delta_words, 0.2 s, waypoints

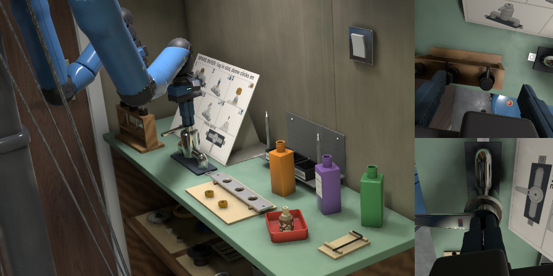R -128 655 1912, 0 100 0, 79 0 62, 7. L -276 561 2097, 16 97 20, 47 10 -88, 94. Base. Camera 801, -4 35 94, 99 10 0

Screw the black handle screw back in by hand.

R down 1 cw 51 close 7 L right 0 tipaway 0 B500500500
